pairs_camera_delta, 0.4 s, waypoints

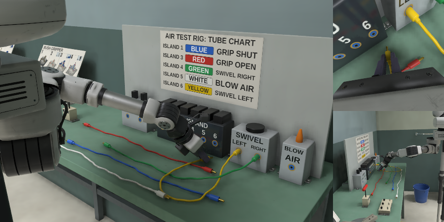R 125 156 1088, 55 63 55, 48 30 -82, 14. Base. Camera 521, -1 -95 -33

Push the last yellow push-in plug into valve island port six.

position x=+2 y=-19 z=-6 rotation rx=-0.1 ry=-10.0 rz=-3.5 grip=-14 | base forward=+0 left=-1 turn_left=+0.0
